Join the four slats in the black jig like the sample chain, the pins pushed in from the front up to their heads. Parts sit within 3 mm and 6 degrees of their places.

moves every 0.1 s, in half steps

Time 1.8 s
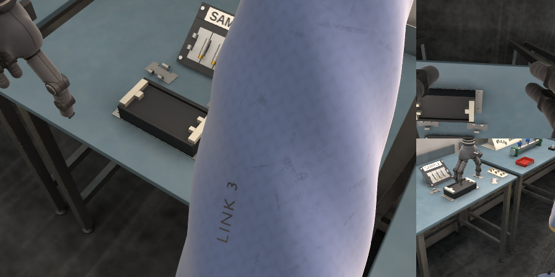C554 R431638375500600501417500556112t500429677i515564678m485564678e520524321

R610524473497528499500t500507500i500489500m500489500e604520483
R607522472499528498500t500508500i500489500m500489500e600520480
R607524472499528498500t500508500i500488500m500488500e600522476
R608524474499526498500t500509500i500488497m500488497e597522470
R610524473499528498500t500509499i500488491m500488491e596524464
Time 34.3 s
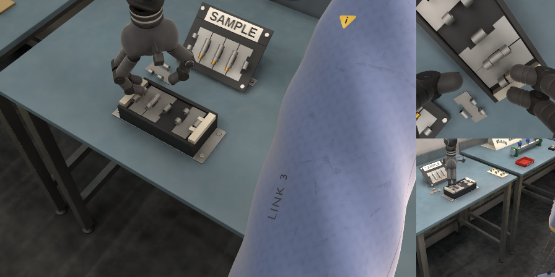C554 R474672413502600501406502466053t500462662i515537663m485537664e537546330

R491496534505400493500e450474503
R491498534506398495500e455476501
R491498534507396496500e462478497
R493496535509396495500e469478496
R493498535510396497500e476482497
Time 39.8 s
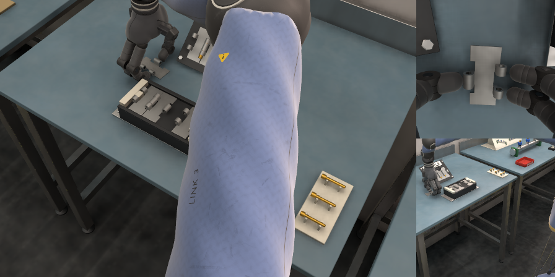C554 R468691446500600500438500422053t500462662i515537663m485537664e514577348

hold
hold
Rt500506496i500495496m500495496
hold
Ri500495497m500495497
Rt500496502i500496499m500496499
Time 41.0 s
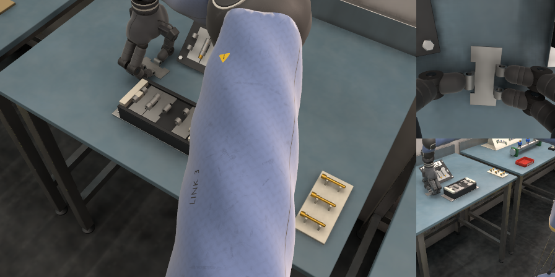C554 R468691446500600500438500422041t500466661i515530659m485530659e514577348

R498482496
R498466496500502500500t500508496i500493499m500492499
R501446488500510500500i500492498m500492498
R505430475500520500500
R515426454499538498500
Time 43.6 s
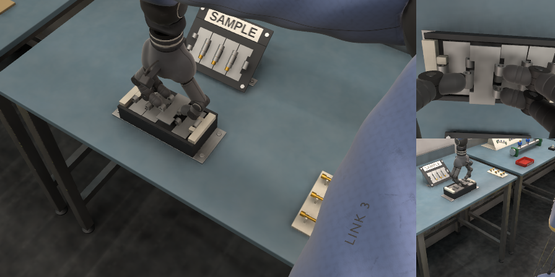C554 R484674398501600500416501553040t500466660i515529660m485529660e558557326

R495508498e488488502
R496508497e492494502
R499510498e495500503
R499512498
R497510499502502499500
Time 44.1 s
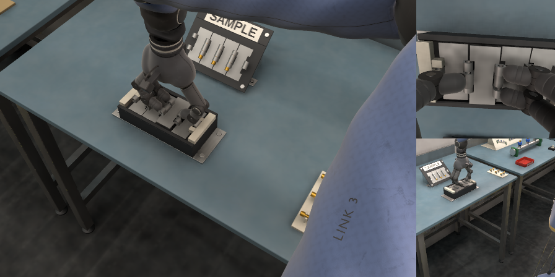C554 R483678399501600500415501553040t500466660i515529660m485529660e556555326

R497508499
hold
hold
hold
R499496498t500506498i500494497m500495498
R497492499t500502499i500498499m500498499
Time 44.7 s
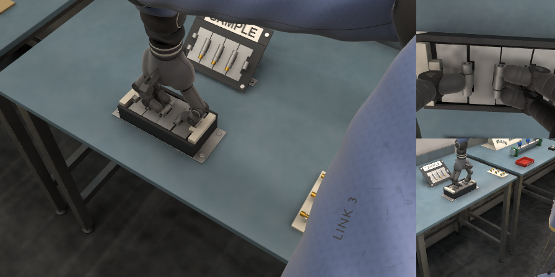C554 R484679399501600500416501554040t500465660i515528660m485529660e556556326

R497486499t500499501i500501500m500501500
R496480497t500498503i500502500m500502500
R498472496t500496506i500504500m500504500
R497466499t500497505i500508504m500508504
R497476499t500500499
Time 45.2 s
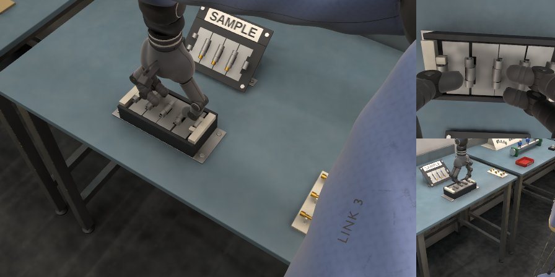C554 R483673399501600501416501554050t500461666i515534662m485534662e556553325

R497490499t500501497
hold
Rt500500498
R500496496t500504496i500496496m500496496
R510486488500504500500t500511496i500488496m500488496
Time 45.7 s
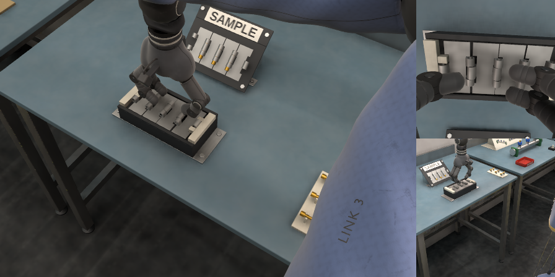C554 R484673398501600501416501554050t500464661i515536663m485536663e556553324

R522476477498510501500
R545478457497520499500i500491499m500491499e546492467
R566486437497528499500i500494500m500494500e567496454
R582492424496536500500t500504500i500500499m500500499e584500441
R592496417496540500500t500506499i500500499m500500499e577480427
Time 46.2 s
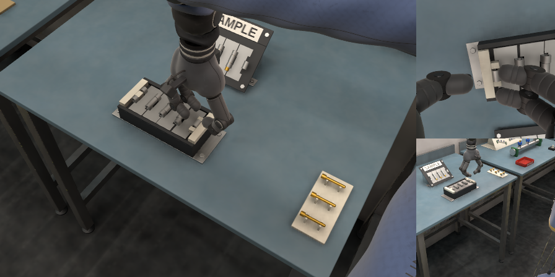C554 R500669383501600498432502573026t500475659i515524660m485524660e571550313

R595498413496540500500t500498500i500499500m500499500e576480420
R593496414494540501500t500499499i500496499m500496499e584498418
R593498414494540501500t500499501i500498501m500498501e588516417
R596500415494540501500t500503500i500499500m500499500e587522410
R596504415494540501500t500502501e585526407
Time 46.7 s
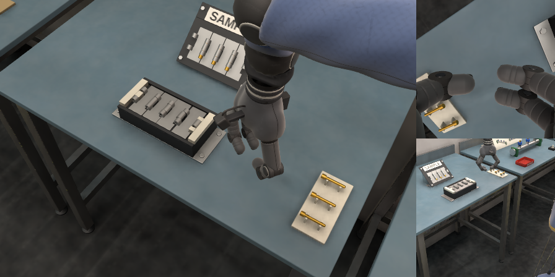C554 R526669360498600495463504593023t500476658i515522660m485522660e594550289

R592508417494540501500e579530408
R578514428496534500500e567536420
R562522441496528500500e552534435
R549532455496522500500
R536538466497516499500
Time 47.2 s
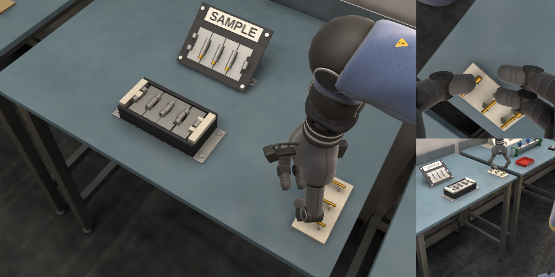C554 R544676344495600493489506599022t500477659i515522660m485522660e610558268

R522538477499510498500
R510534488
R502518495
R498504496500500500500
hold
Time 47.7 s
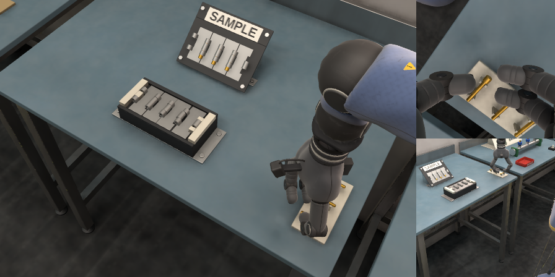C554 R546682341495600493492507599022t500477659i515522660m485522660e614563266

hold
R498508501t500504500i500496500m500496500
R496518502t500505500i500495500m500495500
R496522502e498508510
R496518502t500504500i500495500m500495500e499506507
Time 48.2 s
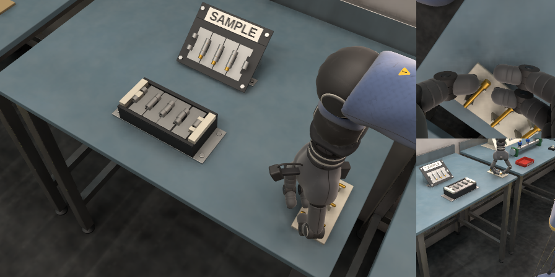C554 R546686342495600493492507599014t500481659i515518660m485518660e613564267

R496510500t500503500i500495500m500495500
R498504496500500500500t500503499i500495500m500495500
R499500498t500504499i500495500m500495500
Rt500504500i500495500m500495500
Ri500495500m500495500
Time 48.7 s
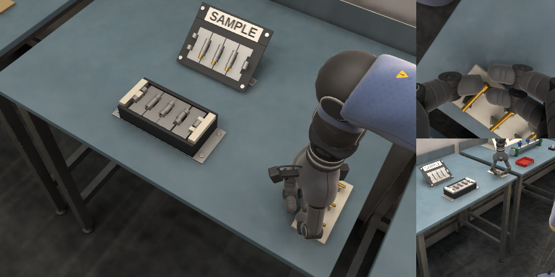C554 R546687342495600493492507599002t500486659i515510660m485511660e613565268

Rt500501500i500495500m500499500
Rt500500499i500500499m500499499
Rt500502497i500500499m500498498
R496496497t500504497i500500498m500497498
R496490497
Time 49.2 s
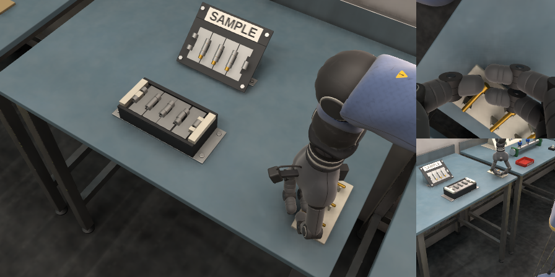C554 R546687342495600493492507599000t500487658i515508659m485510660e613565268

R496474500500498500500t500504498i500498499m500496498
R490458503500496500500
R472442512499488498500t500504498
R451434523499476498500i500499500e466456534
R424444539499460498500e445452564
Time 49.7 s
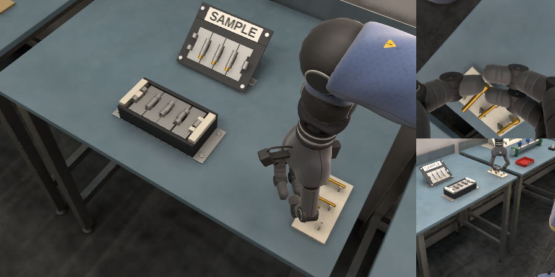C554 R539675345497600492479507598000t500487658i515506658m485510660e609558271

R400464551500450500500e430460588
R388482558500442500500e417466601
R387494560500440500500e411474602
R383496560500440500500e405480600
R384496558500440500500e402482593
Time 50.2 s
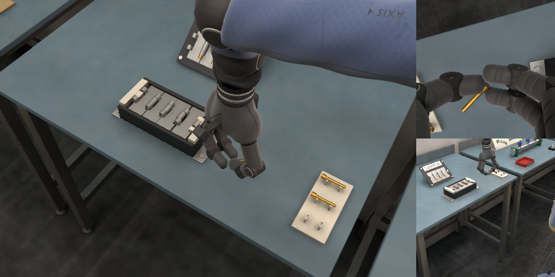C554 R513672360501600490436508576000t500488658i515506658m485510660e586548297

R384498558501440502500e398484586
R384498558501440502500e395486581
R384496560503440501500e390488575
R384496560502440499500e386488568
R387500556502442499500e387494560
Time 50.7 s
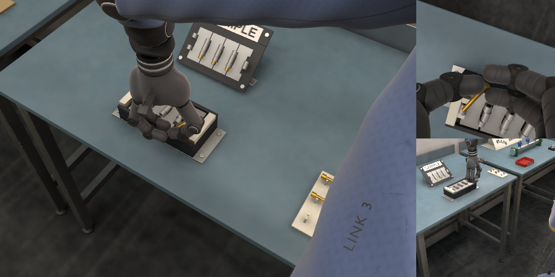C554 R480672379507599492404509525000t500488658i515506658m485510660e555543319

R392504553501444502500e394498552
R412514543501454502500e412506543
R434526534503466501500e433516537
R463534519503480501500
R483532506503492501500
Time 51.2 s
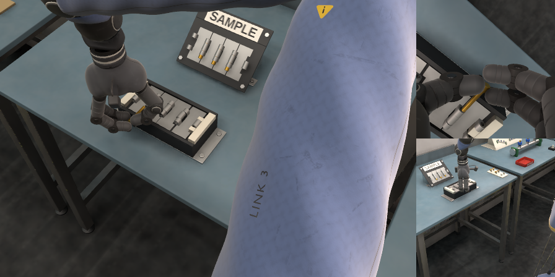C554 R462677388509599494401508493000t500488658i515506658m485510660e533544330

R494520501503498501500
hold
hold
hold
R502498499
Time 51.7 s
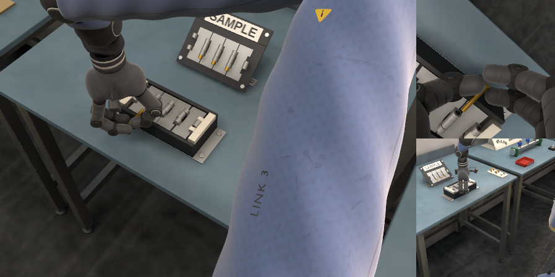C554 R462680388508600495401508492000t500488658i515506658m485510660e533546331

R505500502500502500500
R505500504
R503498505
R503496505
R503498505
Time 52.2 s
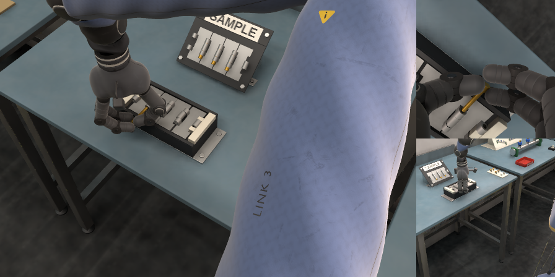C554 R463680390508600495401508493000t500488658i515506658m485510660e534547331

R505498509
R504498512
R504496512
R505496511
hold
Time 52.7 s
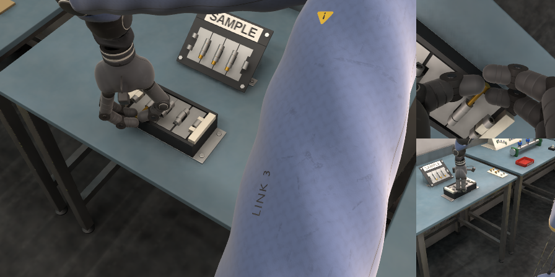C554 R465680393508600495401508493000t500488658i515506658m485510660e534547332

hold
hold
Rt500502499m500497499
R497498499t500501500m500499500
Rt500498500i500502500m500502500
Rt500497500i500503500m500503500
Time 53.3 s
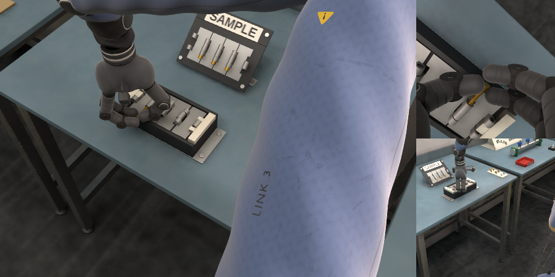C554 R465680393508600495401508493000t500487658i515506658m485511660e534547332

Rt500495500i500505500m500505500
Rt500493500i500509501m500507500
Rt500495500i500509501
Ri500507502
hold
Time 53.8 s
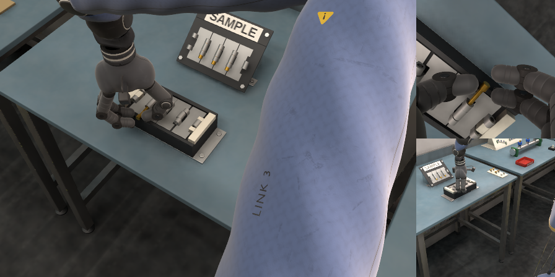C554 R465680393508600495401508493014t500480658i515516659m485518660e534547332

Ri500502501
R495498496502508499500
R494498488503522501500e513508500
R492500480505532502500e524512499
R494502476506538504500e532518497
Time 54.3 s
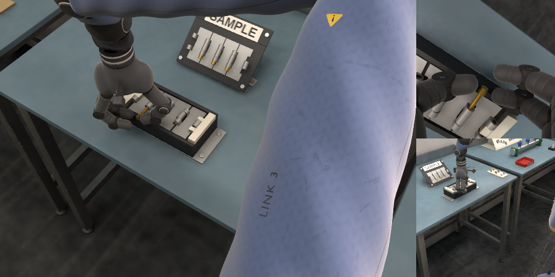C554 R465680392507600496400508503016t500480658i515518660m485518660e536548331

R498506474505538504500e535522498
R502506477505538504500
R503502485504538503500
R502500490504538503500
R502494499502534504500
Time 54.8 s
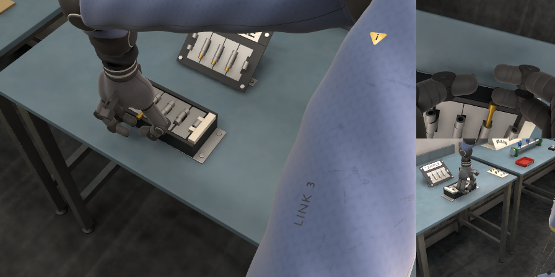C554 R465682386503600499409503542016t500480658i515518660m485518660e545553330

R504486507502526504500
R504484512502516504500
R505492513501508502500
R507498514e496500502
R508500516
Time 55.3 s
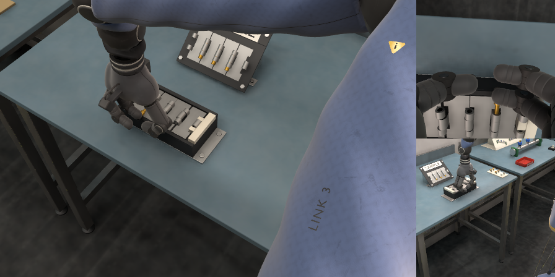C554 R467680390501600500416501554016t500480658i515518660m485518660e548554329

R508498516
R506498512
R505498509
hold
hold
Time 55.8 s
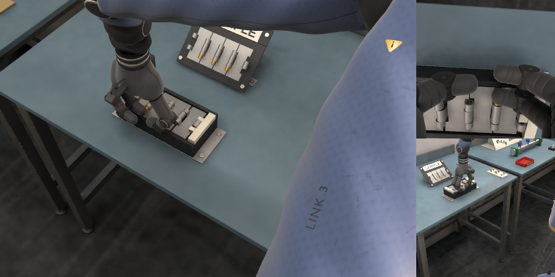C554 R469680393501600500416501554016t500480658i515518660m485518660e548554329

hold
hold
Rm500501501
R499498498t500497500i500504500m500505501
R497494495m500506501
R497484490m500506501
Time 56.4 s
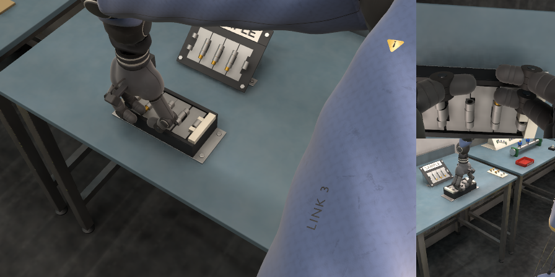C554 R469680392501600500416501554020t500478658i515521660m485521660e548554329

R507470487499504498500m500503501
R528460481499510498500m500499500
R562462468497520499500e557484462
R593474454497530499500e583492448
R613486448496536500500e597502439
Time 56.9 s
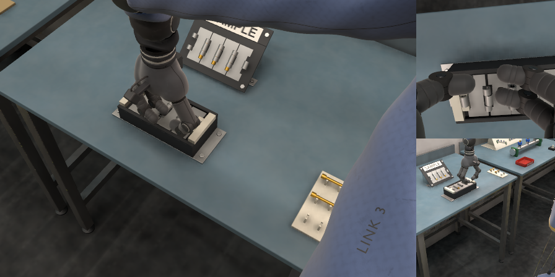C554 R485672384501600499426502568023t500476658i515522660m485522660e560549320

R620492445496538500500e600508433
R620496445496538500500e600514428
R621498442496538500500e598518425
R621498442496538500500e594520420
R621498442496538500500e588522417
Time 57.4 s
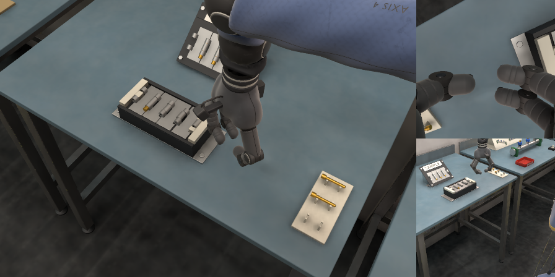C554 R514671370499600496452503587023t500476658i515522660m485522660e587552299

R621500442494540501500e583524412
R618502446494538501500e577526413
R610510448496534500500e568530418
R594518456497530499500e556532430
R572526465497524499500e541532449
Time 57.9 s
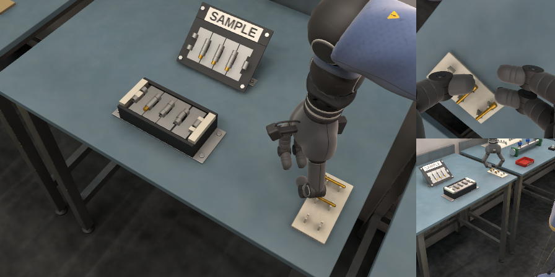C554 R547675355495600493485506599023t500476658i515522660m485522660e607559275

R552532475497516499500
R530538484499510498500
R512530494
R501514497499502498500
hold
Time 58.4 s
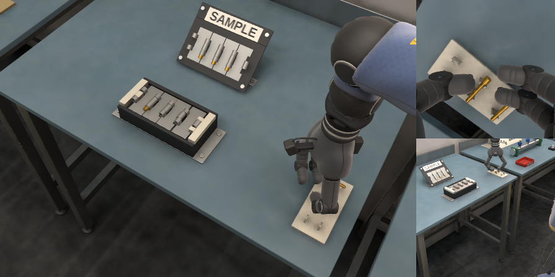C554 R553682352495600492492507599023t500476658i515522660m485522660e612565270

hold
hold
R499508498t500502500i500498500m500497500
R500518500t500505500i500495500m500495500
R500522500m500495500
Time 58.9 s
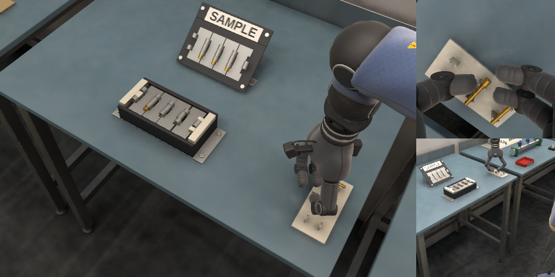C554 R553685352495600492492507599017t500479658i515519660m485519660e612566271

R497518499t500504500i500495500m500495500
R496512497t500503500i500495500m500495500
Rt500503500i500495500m500495500
R497498499t500503500i500495500m500495500
Rt500504500i500495500m500495500
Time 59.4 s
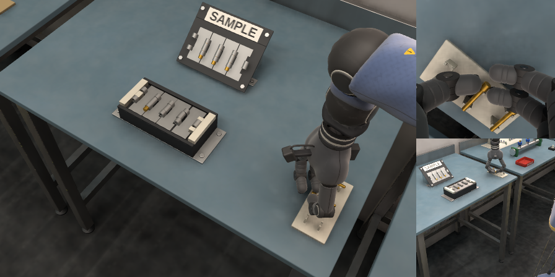C554 R553687352495600492492507599007t500484658i515513660m485513660e613568272

Rt500504500i500495500m500495500
Rt500504500i500495500m500495500
Rt500500499i500500499m500499499
Rt500501498i500500499m500498498
Rt500503497i500499498m500497497
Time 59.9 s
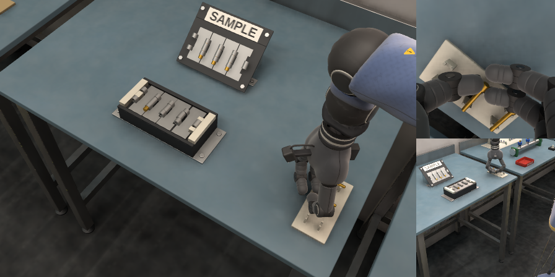C554 R553687352495600493492507599001t500486658i515509659m485510660e613568272

R497490499
R497474499t500505498i500497499m500496498e499488494
R495456498500498500500e497478490
R487436500500494500500e492470493
R472426507500486500500m500495498e482462505
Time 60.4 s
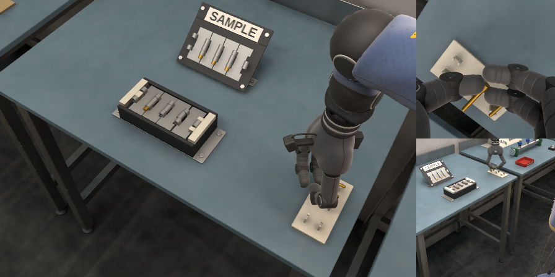C554 R551677353495600493489506599000t500487658i515506658m485509660e612563270

R439444520500468500500e462460540
R405470533499450498500e443466577
R382490542499440498500e427472598
R377496545499436498500e419474600
R375496542500436500500e413476594
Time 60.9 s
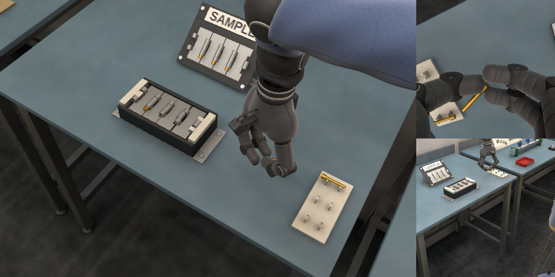C554 R525672363501600491443508582000t500487658i515506658m485509660e595553290

R376496539500434500500e409478590
R376496539500434500500e405482587
R376496544501436502500e401484583
R376498544501436502500e397486576
R377498541500436500500e392486569
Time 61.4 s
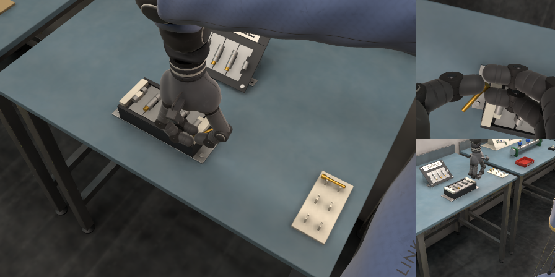C554 R496671374505600492409508540000t500487658i515506658m485509660e568546313

R382498538500438500500e394488561
R389500537501442502500e401492553
R412514530503454501500e423502542
R439528518503468501500
R471536508503484501500
